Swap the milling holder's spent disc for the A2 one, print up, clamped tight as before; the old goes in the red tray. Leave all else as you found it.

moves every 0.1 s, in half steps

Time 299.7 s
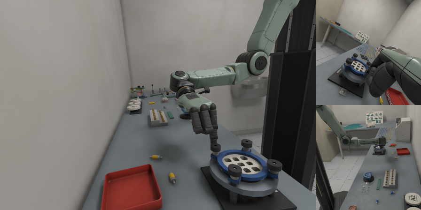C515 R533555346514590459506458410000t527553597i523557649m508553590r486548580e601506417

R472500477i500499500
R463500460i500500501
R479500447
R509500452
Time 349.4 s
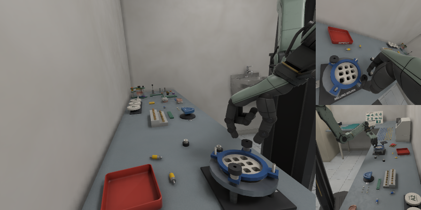C515 R556551341499600501425499566019t520529648i520583650m508552589r486549580e625509397

R504526498t500503500i500496500
Rt500505500i500495500
Ri500494500
Rt500504500i501494500
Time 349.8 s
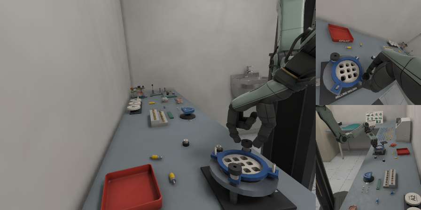C515 R556553341500600500425500566013t520533649i520578650m508552589r486549580e625509397

Rt500499500i501494500
Ri501494500
Rt500504499i500496499r500500499
Rt501508498i501493497m500500497r500500497
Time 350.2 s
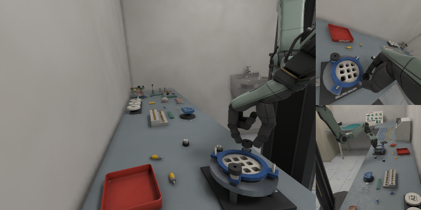C515 R556553341500600500425500566011t519533649i521574650m508552589r486549579e625509397

R501500498500482500500t501509498i501493497m500500496r500500496
R499500497500446500500t501509499i501492498
R500500500500422500500t501507499i501493498m500500496r500500497
R501498503498418499500t501507499i501492498m500500496r500500497
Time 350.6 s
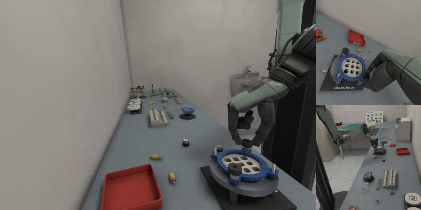C515 R556553341500600501404500528010t519534649i521575650m508552584r486549575e630512405

R500498500497428501500t501509498i501491498m500500496r500500497
R500496500499458502500t501510498i502489497m500500496r500501497
R500496500t501511497i502489497m500500496r500501497
Rm500500496r500501497
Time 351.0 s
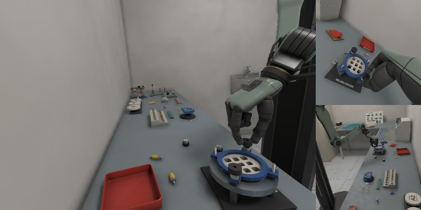C515 R555553341500600500400500502009t519535648i521574650m509552579r486550571e633514413

R500498500t501507498i501492498m500501497r500501497
Rt501504499i500495499r500501498
Rm500501501r500501500
R500498500
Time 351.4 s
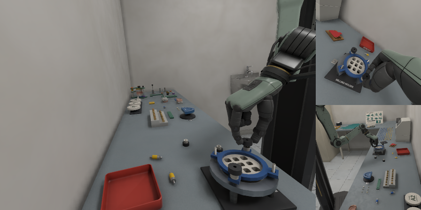C515 R555552341500600500400500503011t519534648i521575650m509553577r486551569e633514413

R500486500m500500502r500500501
R498474508500502500500
R490476538500508500500
R481486570500516500500
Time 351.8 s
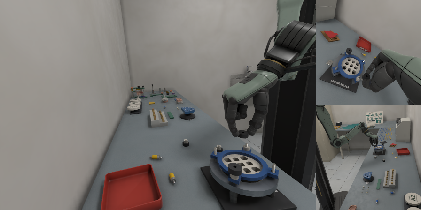C515 R554548346500600500400500507011t519534648i521575650m509553579r486551570e634514414

R475494594500524500500t501505499i501494498r500500501
R472498603500530500500t501507499i501493498
R472500606500536500500t501508499i501492498m500500499r500500499
R472504603502538501500t501509498i501491498m500501498r500501498
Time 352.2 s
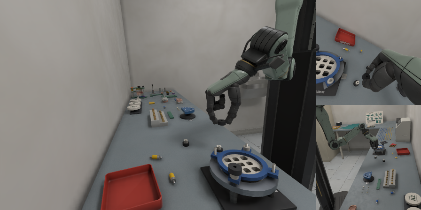C515 R548548369500600499405500531010t519534649i521574650m509553578r486551570e637515421

R472520602503540499500t502510497i502490497
R473540593503540499500t502511497i502489496r500501498
R480568572502536501500m500500499
R487588548502530501500i501490497
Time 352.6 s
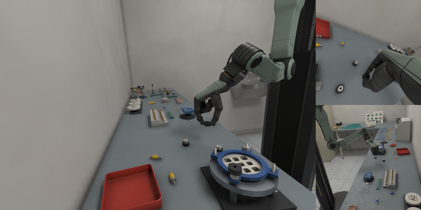C515 R543559387501600499417501556010t519534648i521574650m509554576r486552567e638515424

R493586524502524501500
R498572508502516501500
R499552502502508501500
R500534500t501508498i501493498
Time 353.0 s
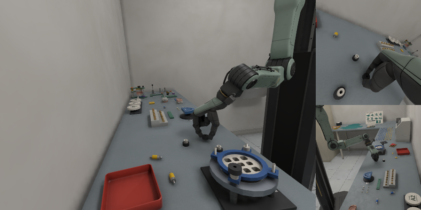C515 R542573389501600500423500564010t519535648i521574650m509554576r486552567e638515424

R502516501t500502500i500498500
Rt500499500i500501500
R500500500
Rt500499500i500501500
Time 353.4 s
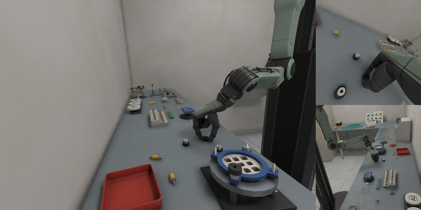C515 R542574389500600500423500564013t519533649i521576650m509554576r486552567e638515424

Rt500499500i500501500
Rt500497500i499503500
Rt501494500i499508500m500500502r500498504
Rt501495500m499501505r500499506
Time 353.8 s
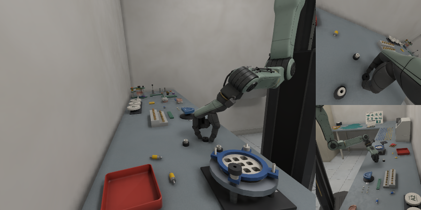C515 R542574389500600500423500564020t519529649i520581650m509554577r486551569e638515424

Rt500498500m499499506r500499506
Rm500499505r500499507
Rm500499504
Rr500498505
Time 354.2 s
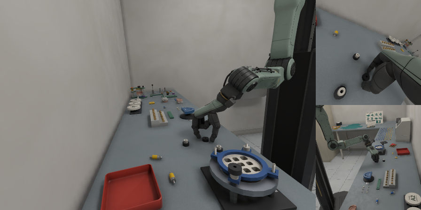C515 R542574389500600500423500564022t519528649i520585650m508553583r487549577e638515424

R500498500m500500503
Rm500500503
R500498500
Rm500500503
hold
Rm500500502
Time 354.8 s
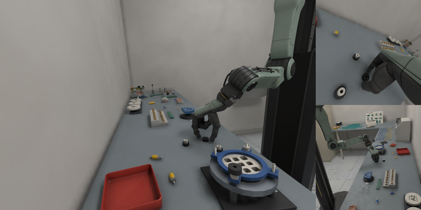C515 R542574389500600500423500564022t519528649i520585650m508553588r487548579e638515424

R500496500m500500502
R500486500
R501470498
R502444497
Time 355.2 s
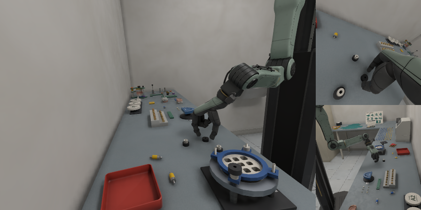C515 R542571389500600500423500564021t519528649i520585650m508552590r487548579e638515424

R503424490
R507416472
R512418450t500502500i500497500
R519440426t500505500i500494500
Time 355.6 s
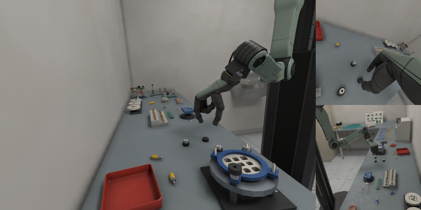C515 R544553383500600500423500564021t519528649i520584650m508552590r486548579e635515421

R524466408
R528486398t500504500
R527496396i501496499m500500499
R528500397t501506499i501492498m500500497r500501497
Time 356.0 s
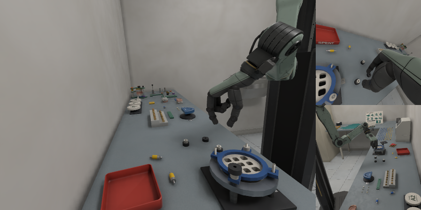C515 R550548362500600501423499564013t519533649i520578650m508553590r487548579e629513410

R528504398t500499500i500499500m499500500r500500501
R525512411t500502500i500498500m499500500r500501500
R520518428t500498501i500504501m500500502r500500502
R510526462i500503500
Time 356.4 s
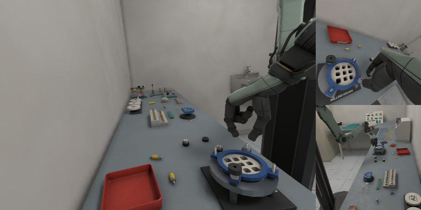C515 R555551342500600501424499564010t520535649i521575650m508552589r486549579e625509398

R503530490
R501528503
R499522502
R499514502
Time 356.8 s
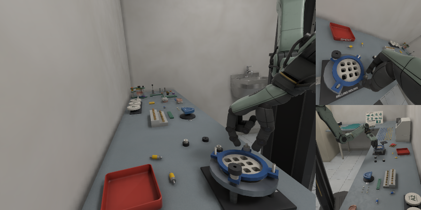C515 R556557341500600500423500564012t520534649i521578650m508553590r486549580e625509398

hold
R500500500
Rt500504499
Rt500507500i500497501
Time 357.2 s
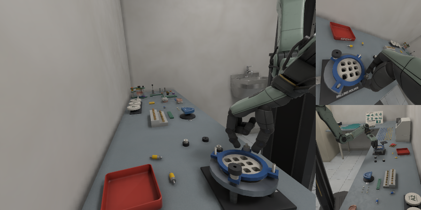C515 R555557341500600500423500564012t520534649i521578650m508553590r486549580e625510398

hold
Ri500496500
Rt500499500i501494500
Ri501493500
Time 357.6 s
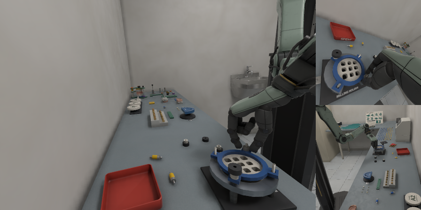C515 R556557341500600500423500564005t520539649i521574650m508553590r486549580e625510398

hold
Rt500502499
Rt500507498i500496498m500500499r500500499
Rt501511497i501493497m500500496r500500496
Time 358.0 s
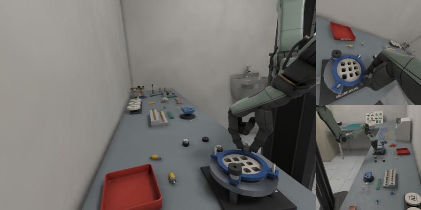C515 R555557341500600500423500564004t519538649i522570651m508553590r486549580e625510398

Rt501513497i501490496
Rt501511497m500500496r500500496
Rm500500496r500500497
Ri502490497m500500496r500500497
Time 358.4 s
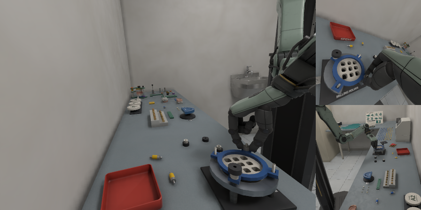C515 R556557341500600500423500564002t520540648i521570650m508553584r487549575e625510398

Rm500500496r500500497
R500496500m500500496r500501497
R500486500
R500472500m500500497r500501497
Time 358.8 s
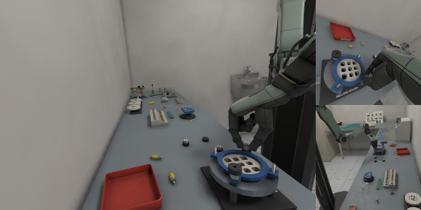C515 R556556341500600500423500564002t520540648i522570650m508553580r486550571e625510398

R500464500m500500497r500501497
R498462508
R489470540m500501498r500501498
R479480573
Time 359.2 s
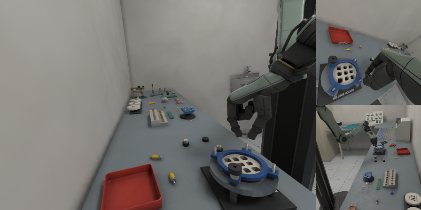C515 R555548345500600500423500564002t520541648i522570650m508553577r486551568e625510399

R475490594
R472496602
R472500602
R472504599
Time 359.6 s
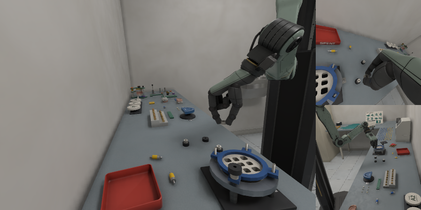C515 R549547366501600499423501564002t520541648i522570650m508554576r486551567e629513412

R473518597
R476536592
R479562573
R486580549
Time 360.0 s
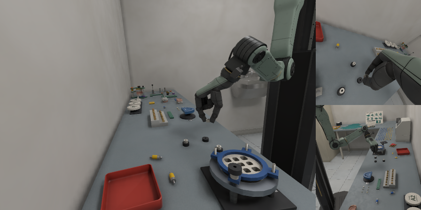C515 R543555386501600499423501564002t520541648i522570650m508554576r486551567e635515422

R492582526
R498572508
R500552500
R500534500t501507499i501492498
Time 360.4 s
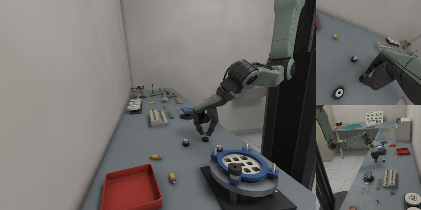C515 R542570390501600500423501564002t520541648i522570650m508554576r486551567e638515424

R502516501t500502500i500498500
Rt500499500i500501500
hold
Rt500499499i500501499
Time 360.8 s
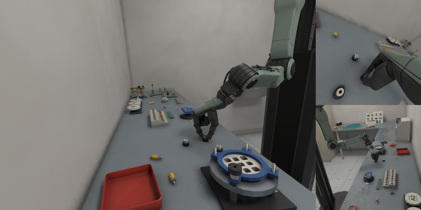C515 R542572390500600500423500564005t520539649i522572651m508554576r486551567e638515424

hold
Rt500497500i500503500
Rt500494500i499506500m500500502r500499504
Rt500495500m500499508r500497507
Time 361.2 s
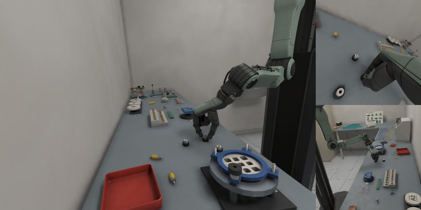C515 R542572390500600500423500564009t520536648i522575650m508554576r486551568e638515424

Rt500498500m500499506r500497508
Rm500497506r500499507
Rm500498505r500500505
hold
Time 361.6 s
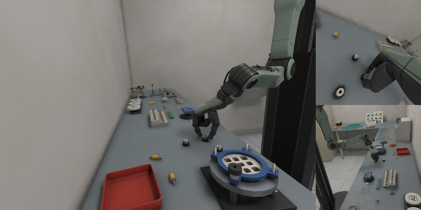C515 R542572390500600500423500564011t520534648i521578650m508551585r487548577e638515424

Rr500500502
Rm500501502
R500498500t500497500i499503500
R500486500t500495501i499505500m499501502
R498468499
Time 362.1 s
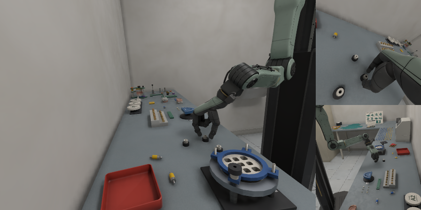C515 R542571390500600500423500564015t519532648i520581650m508552588r487548579e638515424

R498446495500504500500t500497500m500501501
R500428488500508500500
R497418469500510500500
R494422446500514500500
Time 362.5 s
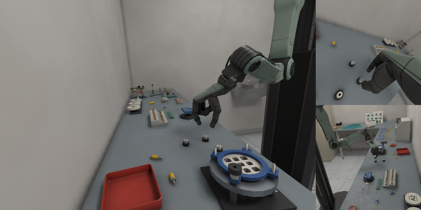C515 R542556386500600500427500568020t519529649i520583650m508552589r487548579e634515421

R491444422501516498500
R490468405501518498500
R490486396501518498500
R493496395500518500500
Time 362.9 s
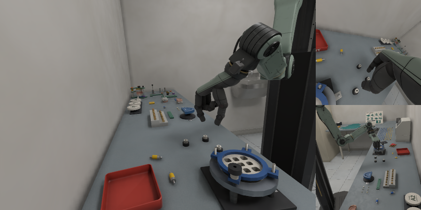C515 R540548367500600500437500577020t519529648i520583650m508552589r487548579e621511405

R492498397500520500500
R491498398498520499500
R490500400498516499500
R491500406498514499500
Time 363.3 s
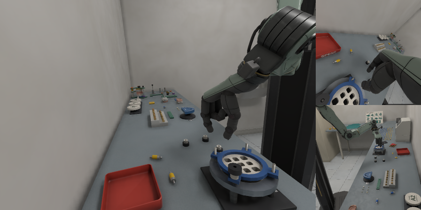C515 R538548344500600501449499586020t519529648i520583650m508552589r487548579e611501386

R493498415498514499500
R492500424498512499500
R494502430498508499500
R494506441497506501500
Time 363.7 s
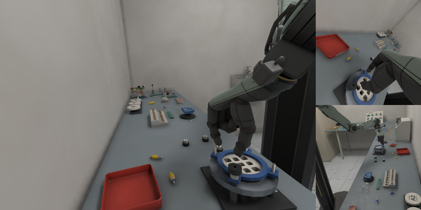C515 R536548326500600501457499590020t519529648i520583650m508552589r487548579e603488370

R495508451497506501500
R497510457
R498516471500502500500
R499526490t500501500i500499500
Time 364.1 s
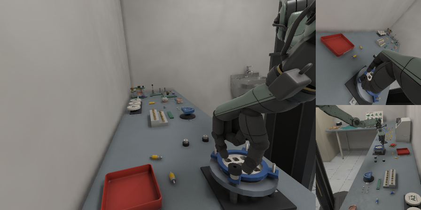C515 R536551317500600501460499592020t519529648i520583650m508552589r487548579e598476360

R500522500t500504500i500495500
Rt500505500
Ri500494500
Rt500504500i501494500
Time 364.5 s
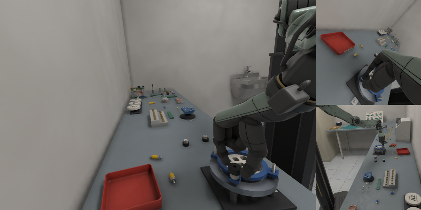C515 R536553317500600500460500592013t519533649i520578650m508552589r487548579e598475359

Rt500504500i501494500
Rt500501500i500498500
Rt501504499i501494498m500500499r500500499
Rt501509498i502490497m500500496r500500496
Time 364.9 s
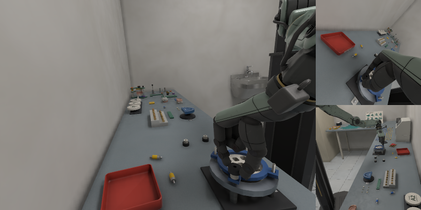C515 R536553317500600500460500592012t520533649i521576651m508553589r486548579e598475359

Rt501511497i502489496
Rm500500496r500500496
R498500499500486500500t501512497i501489497m500500496r500500497
R498500499500468500500m500500496r500500497
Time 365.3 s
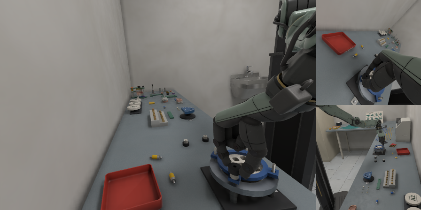C515 R536553317500600501456500590010t519535648i521575650m508553584r487548574e599477361

R500500500500460500500m500500496r500501497
R500500500500458500500
R498500499498452499500i502488497m500500496r500501497
R498500499499440502500
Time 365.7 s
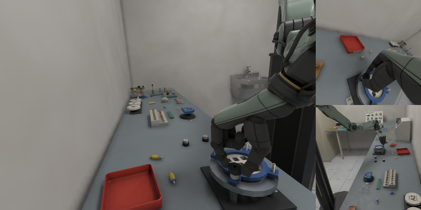C515 R535553317501600500429500570010t519535648i521575650m508553580r486549571e606489370

R500500500499436502500m500500497r500501497
R502498501500458500500m500501498
R500496500
R500496500r500502499
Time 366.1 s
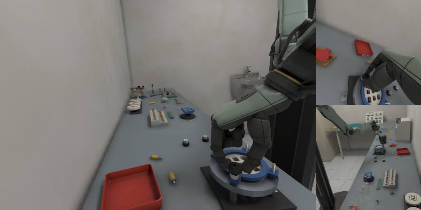C515 R535553317500600500411500545010t520535648i521574650m509553576r486550568e611497379

Rt500507499i501492498
Rt500504499i500495499r500501500
Rm500500502r500499502
Rt500505499
